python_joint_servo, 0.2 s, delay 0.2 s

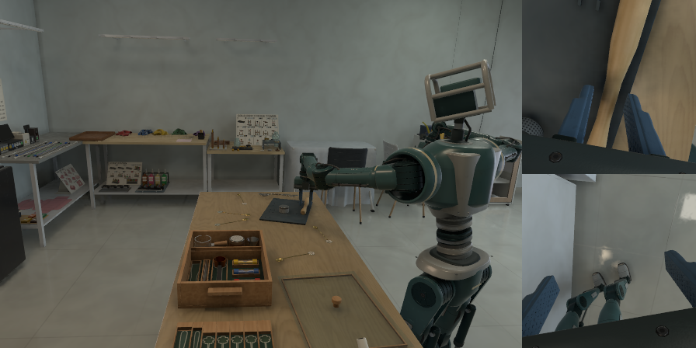R joints 100 89 -82 120 -82 92 -136, 372 -376 1164, 21 11 -97, -19 -97 -15, 110. L joints 77 15 -74 50 -107 91 -15, 610 144 1005, 0 0 -100, -74 -67 0, 33. Torso joints 501. Base. Camera -632 1269 1577, 79 -55 -25, -57 -82 2
right.servo_j([1.746, 1.552, -1.433, 2.100, -1.426, 1.600, -2.371])
right.gripper.move(0.110)
left.servo_j([1.344, 0.261, -1.293, 0.866, -1.875, 1.590, -0.263])
left.gripper.move(0.033)
torso.move(0.501)
base.move(0.000, 0.000, 0.000)

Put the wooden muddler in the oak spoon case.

left.servo_j([1.333, 0.256, -1.298, 0.854, -1.879, 1.573, -0.269])
